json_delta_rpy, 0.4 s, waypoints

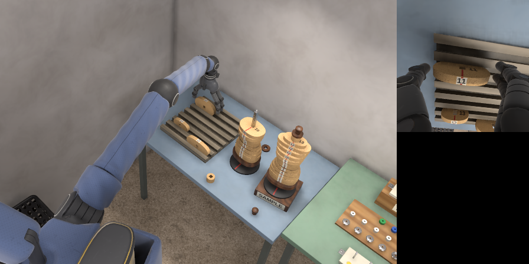R -106 -1266 74, 0 0 -100, -93 36 0, 146, tips 0 -86 176, 15 83 178, -15 83 178. Base. Camera -445 397 1645, 15 -67 -73, -96 -29 7

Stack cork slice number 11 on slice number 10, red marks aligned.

{"arm": {"position": {"x": -0.4, "y": -0.7, "z": -12.0}, "rotation": {"roll": -0.3, "pitch": -0.3, "yaw": 0.0}, "thumb": {"thumb_x": 0.0, "thumb_y": -0.5, "thumb_z": 0.1}, "index": {"index_x": 0.0, "index_y": 0.1, "index_z": -0.1}, "middle": {"middle_x": 0.0, "middle_y": 0.0, "middle_z": 0.1}}, "base": {"forward": 0.1, "left": 0.0, "turn_left": 0.0}}
